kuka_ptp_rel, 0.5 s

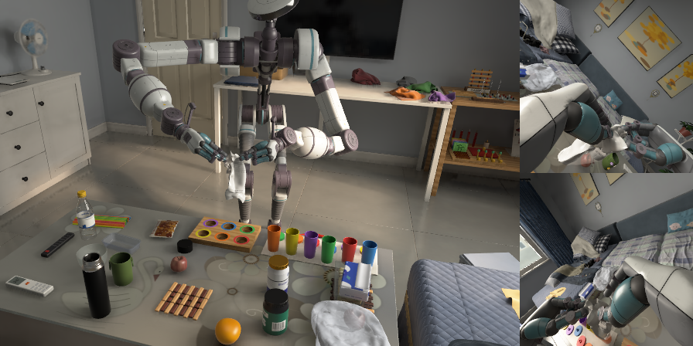R joints 127 67 -120 107 -3 7 152, 742 -211 403, 0 85 -53, 100 0 0, 12, tips 22 35 153, 23 81 155, 8 54 93. L joints 56 24 -47 113 -4 -33 120, 727 -130 392, 30 -94 -17, -95 -31 -1, 0, tips 22 -49 154, 25 -67 156, 9 -56 79. Torso joints 347. Camera 2145 -167 967, -91 7 -41, 6 100 3

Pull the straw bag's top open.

R: PTP_REL {A1 6.04, A2 1.39, A3 -4.91, A4 1.26, A5 -0.65, A6 1.15, A7 1.97}
R: GRIP(12.1)
